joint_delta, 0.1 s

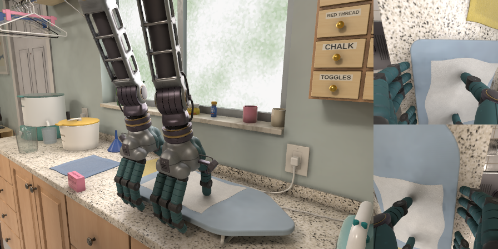R joints -15 46 -26 122 -34 0 -150, 627 -224 73, 23 1 -97, -97 0 -23, 143, tips 0 -87 232, 37 84 234, 0 84 234, -37 84 234. L joints -52 66 -41 112 57 16 155, 634 -40 74, 21 -1 -98, 98 0 21, 154, tips 0 93 232, 37 -90 234, 0 -90 234, -37 -90 235. Torso joints 238. Camera 34 -709 485, 75 63 -20, 65 -76 0

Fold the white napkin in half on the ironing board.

R510501512491499517499499t500500500i500500500m500500500r500500500 L500508493491494520507501t500499500i500500500m500499500r500500500
